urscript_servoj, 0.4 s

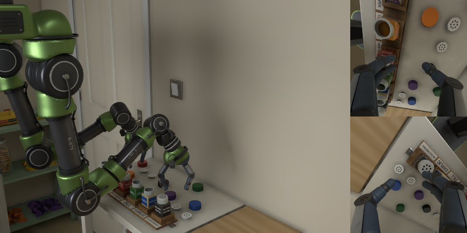R joints -4 0 123 -28 -94 -141, 479 -241 985, 0 2 -100, -72 70 2, 56, tips 0 -37 146, 12 36 146, -12 36 146. L joints -24 6 114 -19 -86 -153, 505 69 971, -2 0 -100, 99 13 -2, 56, tips 0 37 146, 12 -36 146, -12 -36 146. Torso joints 688. Base. Camera -296 -1220 1596, 60 75 -27, 78 -62 -1
servoj([-0.0684, 0.0087, 2.1384, -0.4800, -1.6365, -2.4527]) # right
rq_move(142) # right
set_thumb([0.000, -0.037, 0.146]) # right
set_index([0.012, 0.036, 0.146]) # right
set_middle([-0.012, 0.036, 0.146]) # right
servoj([-0.4223, 0.1037, 1.9820, -0.3367, -1.4926, -2.6726]) # left
rq_move(142) # left
set_thumb([0.000, 0.037, 0.146]) # left
set_index([0.012, -0.036, 0.146]) # left
set_middle([-0.012, -0.036, 0.146]) # left
set_torso([0.688])
set_base([0.000, 0.000, 0.0000])

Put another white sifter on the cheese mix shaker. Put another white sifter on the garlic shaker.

servoj([-0.0488, 0.0951, 1.8902, -0.6128, -1.6490, -2.1300]) # right
set_middle([-0.012, 0.036, 0.147]) # right
servoj([-0.2881, 0.2550, 1.6440, -0.3056, -1.2855, -2.6793]) # left
rq_move(140) # left
set_thumb([0.000, 0.037, 0.145]) # left
set_index([0.012, -0.036, 0.147]) # left
